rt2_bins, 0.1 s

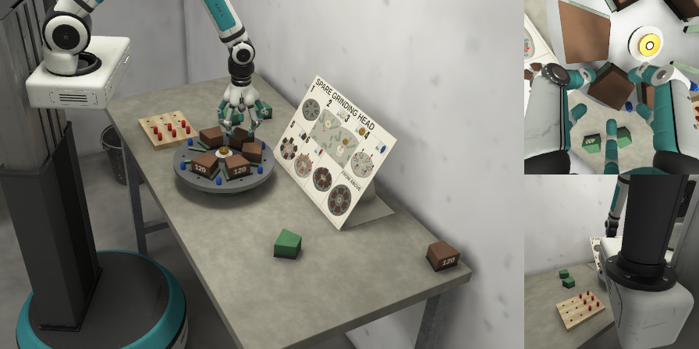R 507 113 147, 0 0 -100, -66 75 0, 79, tips 0 -48 146, 46 -15 146, 28 39 146, -28 39 147, -46 -15 146. Base. Camera 627 -1440 1082, -3 81 -58, 100 5 2

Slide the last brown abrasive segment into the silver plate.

0 128 128 128 128 128 128 126 128 128 128 128 128 128 128 128 128 128 128 128 128 128 128 134 121 128
